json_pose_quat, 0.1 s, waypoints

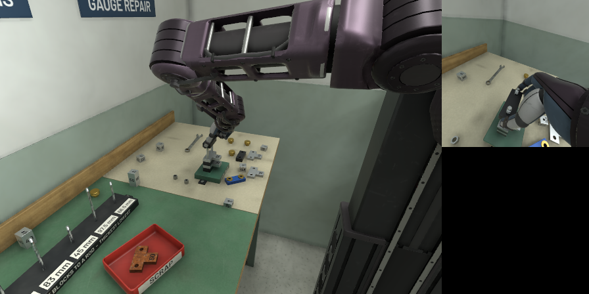R -278 -535 975, 1 -47 -88, -100 -2 -1, 39, tips 12 4 105, 12 74 105, 5 38 53, -8 36 47, -18 35 43. Base. Camera 413 -270 1344, -84 -28 -47, -32 95 2
{"arm": {"position": [-0.278, -0.535, 0.975], "rotation": [0.168, 0.691, -0.681, 0.175], "gripper": 0.039, "thumb": [0.012, 0.004, 0.105], "index": [0.012, 0.074, 0.105], "middle": [0.005, 0.038, 0.053], "ring": [-0.008, 0.036, 0.047], "little": [-0.018, 0.035, 0.043]}, "base": [0.000, 0.000, 0.000]}

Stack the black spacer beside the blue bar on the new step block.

{"arm": {"position": [-0.278, -0.535, 0.936], "rotation": [0.170, 0.691, -0.681, 0.171], "gripper": 0.023, "thumb": [0.013, 0.021, 0.104], "index": [0.014, 0.058, 0.104], "ring": [-0.008, 0.035, 0.048], "little": [-0.018, 0.034, 0.044]}, "base": [0.000, 0.000, 0.001]}
